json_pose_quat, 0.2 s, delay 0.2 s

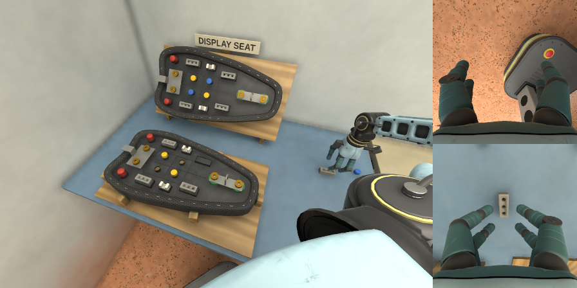R 234 -647 859, 0 1 -100, -72 69 0, 36, tips 18 -26 131, 19 26 131, -19 26 131, -19 -26 131. L 63 318 485, 0 0 -100, 48 -88 0, 112, tips 19 66 131, 19 -66 131, -19 -66 131, -19 66 131. Base. Head -29 50. Camera 118 -39 1450, 56 -31 -77, -48 -88 0
{"right": {"position": [0.234, -0.647, 0.859], "rotation": [0.001, -0.391, 0.920, 0.003], "gripper": 0.036, "thumb": [0.018, -0.026, 0.131], "index": [0.019, 0.026, 0.131], "middle": [-0.019, 0.026, 0.131], "ring": [-0.019, -0.026, 0.131]}, "left": {"position": [0.063, 0.318, 0.485], "rotation": [0.001, -0.969, -0.247, 0.000], "gripper": 0.112, "thumb": [0.019, 0.066, 0.131], "index": [0.019, -0.066, 0.131], "middle": [-0.019, -0.066, 0.131], "ring": [-0.019, 0.066, 0.131]}, "base": [0.000, 0.000, 0.000], "head": [-0.501, 0.872]}

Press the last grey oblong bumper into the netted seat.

{"right": {"position": [0.234, -0.649, 0.843], "rotation": [-0.001, -0.392, 0.920, -0.001], "index": [0.019, 0.027, 0.131], "ring": [-0.019, -0.027, 0.131]}, "left": {"rotation": [0.000, -0.969, -0.247, 0.001]}}
